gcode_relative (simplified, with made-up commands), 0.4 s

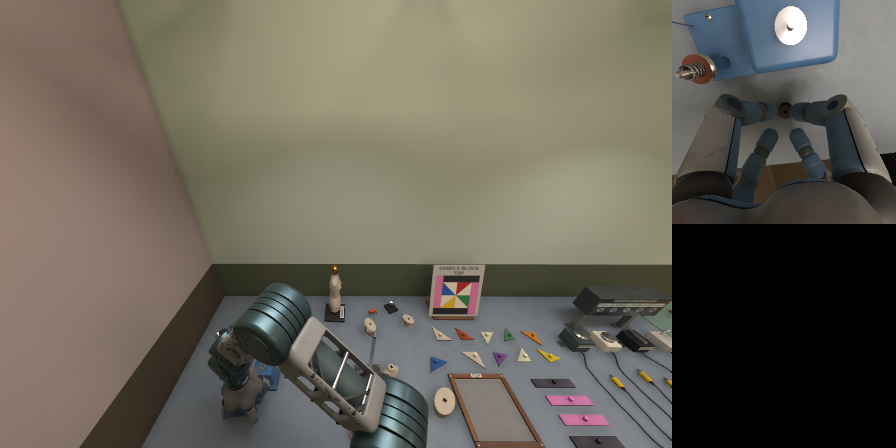R 298 474 51, 0 1 -100, -72 -69 -1, 29, tips 0 -24 157, 23 0 157, 0 24 157, -24 0 157. Base. Camera 29 175 868, 85 11 -51, 13 -99 0

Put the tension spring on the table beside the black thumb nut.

G91 G1 X34.0 Y34.5 Z53.7 A0.0 B0.0 C0.0 S22.4
M100 (middle) 0.0 -1.1 0.2
